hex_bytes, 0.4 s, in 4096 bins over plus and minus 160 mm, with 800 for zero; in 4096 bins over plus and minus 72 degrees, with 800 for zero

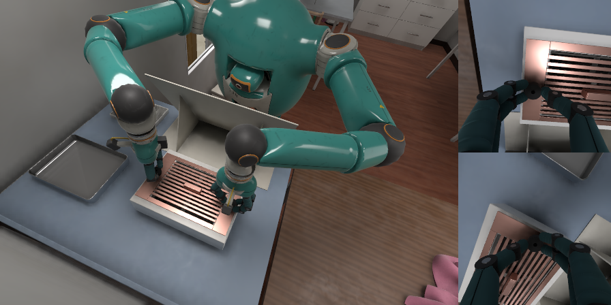R -153 508 316, 0 100 2, -16 -2 99, 18, tips 0 -19 145, 12 15 146, -12 17 147. L 55 511 232, 0 100 0, -94 0 34, 18, tips 0 18 146, 12 -18 147, -12 -18 146. Base. Camera 606, 8 79 61, 100 -10 0

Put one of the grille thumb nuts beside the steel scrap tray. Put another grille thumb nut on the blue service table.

7ED8097FE7FF8022CDF988008008008008008008008008008158037FE7FD8032D2F8A800800800800800800800800800800800800
